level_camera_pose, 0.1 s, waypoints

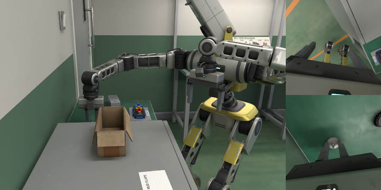R -231 487 1075, -1 100 0, 99 1 10, 28. L 226 314 864, 0 100 0, -73 0 69, 110. Base. Camera 503, 0 31 95, 100 -1 0
R442622519499600500599501510028 L557579466500600500427500569110 B500500500

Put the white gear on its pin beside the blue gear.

R442622519499600500599500510000
